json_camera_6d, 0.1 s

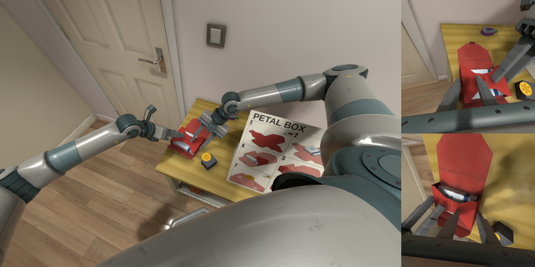R -17 47 720, -51 62 60, 78 62 3, 46. L -113 2 746, 54 10 84, 80 25 -55, 42. Base. Head -22 55. Camera 661, 0 -56 -83
{"right": {"position": [-0.017, 0.047, 0.720], "rotation": [0.355, -0.483, 0.801, 0.783, 0.621, 0.028], "gripper": 0.046}, "left": {"position": [-0.113, 0.002, 0.746], "rotation": [0.269, -0.962, -0.055, 0.798, 0.254, -0.546], "gripper": 0.042}, "base": [0.000, 0.000, 0.000], "head": [-0.389, 0.968]}

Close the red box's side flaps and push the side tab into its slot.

{"right": {"position": [-0.016, 0.044, 0.715], "rotation": [0.335, -0.505, 0.796, 0.799, 0.600, 0.044], "gripper": 0.046}, "left": {"position": [-0.115, -0.001, 0.742], "rotation": [0.287, -0.955, -0.071, 0.792, 0.279, -0.543], "gripper": 0.042}, "base": [0.000, 0.000, 0.000], "head": [-0.388, 0.965]}
